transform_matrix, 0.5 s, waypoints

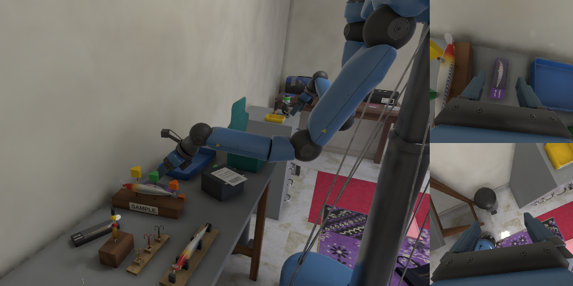R 295 -539 993, 41 -21 -89, -35 -94 6, 94. L 712 274 926, 65 -9 -75, -13 -99 1, 66. Base. Camera 290 1066 1402, 27 -89 -38, -95 -30 4
right matrix: 0.843 -0.349 0.410 0.295 -0.285 -0.935 -0.210 -0.539 0.457 0.060 -0.888 0.993; gripper: 0.094
left matrix: 0.749 -0.126 0.650 0.712 -0.092 -0.992 -0.087 0.274 0.656 0.006 -0.755 0.926; gripper: 0.066
base: 0.000 0.000 0.000

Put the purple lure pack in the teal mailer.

right matrix: 0.844 -0.349 0.408 0.296 -0.285 -0.935 -0.210 -0.540 0.455 0.061 -0.888 0.993
left matrix: 0.750 -0.126 0.649 0.738 -0.093 -0.992 -0.085 0.270 0.654 0.003 -0.756 0.862
